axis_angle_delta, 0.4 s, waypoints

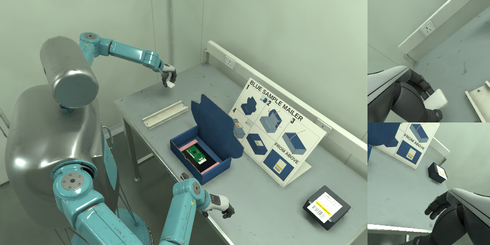R 473 -268 130, 0 0 -100, 99 -17 0, 49, tips 15 15 124, 21 78 126, 4 79 125. L 475 499 125, 0 0 -100, -81 -58 0, 31, tips 15 -23 124, 22 -69 125, 4 -70 125. Base. Camera 245 -696 1093, 17 67 -72, 97 -25 0

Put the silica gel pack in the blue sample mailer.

right position: 0.0 0.0 0.0; rotation: -0.16 -0.99 -0.04 0.1; gripper: 4.9; thumb: 0.0 0.0 0.0; index: 0.0 0.0 0.0; middle: 0.0 0.0 0.0
left position: 0.0 0.0 0.0; rotation: 0.10 0.99 0.11 0.1; gripper: 1.6; thumb: 0.0 -0.7 -0.2; index: 0.0 0.5 -0.1; middle: 0.0 0.2 0.0
base: 2.2 -6.7 12.7
